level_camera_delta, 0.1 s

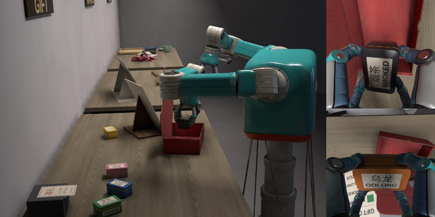R 182 388 1947, -21 98 -1, -68 -16 -71, 72, tips 0 -44 123, 43 0 123, 0 41 123, -40 0 123. L 80 529 1784, -20 98 5, 84 14 53, 71, tips 0 43 123, 41 0 123, 0 -41 123, -42 0 123. Base. Camera 665, -1 26 97, 100 3 0

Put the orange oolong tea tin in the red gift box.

R500500501500501500486t500509499i478499496m506483496r514499497 L483515512500495500485t499491499i488501498m493517496r521501495 B501500500
